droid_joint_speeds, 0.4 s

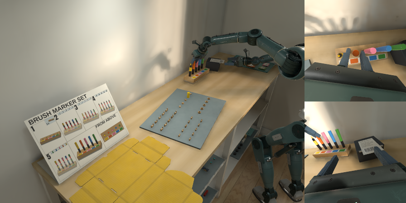R joints 79 -9 -114 47 -45 -16 -34, 654 209 108, 67 72 -18, 73 -68 0, 110. L joints 103 2 114 60 -91 -54 130, 633 519 147, 48 14 -86, 28 -96 -1, 30. Torso joints 352. Base. Camera -836 1264 795, 82 -23 -53, -27 -96 0

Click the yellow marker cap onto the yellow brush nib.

[0.00, 0.00, 0.00, 0.00, 0.00, 0.00, 0.00, 0.00, 0.20, -0.09, -0.10, 0.33, 0.00, -0.12, -0.12, 0.73, 0.000, 0.000, 0.000, 0.000]
